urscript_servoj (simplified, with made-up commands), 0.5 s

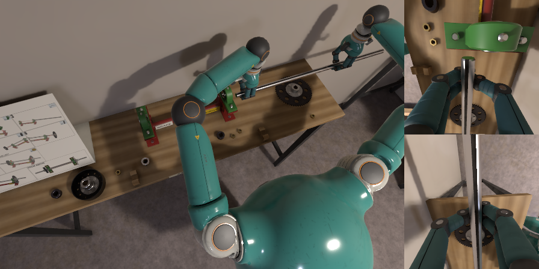R joints 134 96 -96 75 -74 97 7, 529 -505 101, 0 1 -100, -100 1 0, 0, tips 0 0 141, 12 4 144, -12 4 144. L joints 141 31 -86 70 -67 91 69, 528 -67 102, 0 0 -100, 100 0 0, 0, tips 0 -1 141, 12 -2 144, -12 -2 144. Torso joints 332. Base. Camera 101 279 841, 39 -16 -91, -35 -94 1
right: servoj([2.3380, 1.6822, -1.6757, 1.3109, -1.2887, 1.6868, 0.1257])
right: rq_move(255)
right: set_thumb([0.000, 0.000, 0.141])
right: set_index([0.012, 0.004, 0.144])
right: set_middle([-0.012, 0.004, 0.144])
left: servoj([2.4691, 0.5385, -1.5037, 1.2275, -1.1680, 1.5910, 1.2074])
left: rq_move(255)
left: set_thumb([0.000, -0.001, 0.141])
left: set_index([0.012, -0.002, 0.144])
left: set_middle([-0.012, -0.002, 0.144])
set_torso([0.332])
set_base([0.000, 0.000, 0.0000])

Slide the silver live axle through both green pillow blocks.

right: servoj([2.3373, 1.5891, -1.7353, 1.1879, -1.2688, 1.6399, 0.0801])
right: set_thumb([0.000, 0.019, 0.128])
right: set_index([0.012, -0.013, 0.134])
right: set_middle([-0.012, -0.014, 0.134])
left: servoj([2.4376, 0.5073, -1.5178, 1.1137, -1.1949, 1.5905, 1.1178])
left: set_thumb([0.000, -0.020, 0.127])
left: set_index([0.012, 0.016, 0.134])
left: set_middle([-0.012, 0.017, 0.133])
set_base([0.000, 0.000, 0.0001])
